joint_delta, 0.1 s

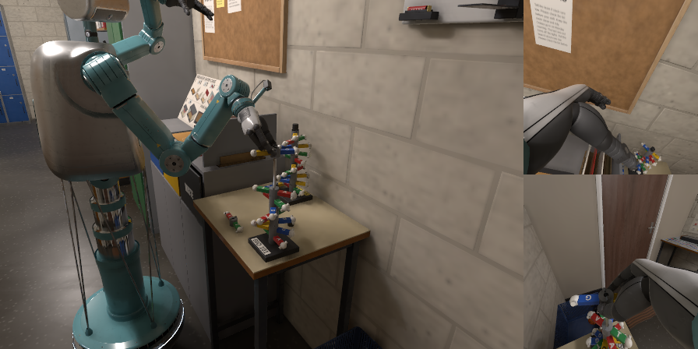R joints 31 12 24 116 -49 -107 87, 398 -568 310, 48 -43 -77, -66 -75 1, 13, tips 15 28 124, 15 66 125, 7 45 65. L joints 106 27 -41 114 67 -102 120, 432 51 666, 31 -78 -55, -92 -39 4, 96, tips 15 12 123, 21 -106 124, 4 -106 125. Torso joints 388. Base. Camera -50 -1303 595, 45 81 -38, 87 -49 0

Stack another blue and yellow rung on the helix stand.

R491495503499502509508487t501507498i500494499m500500500 B500500500
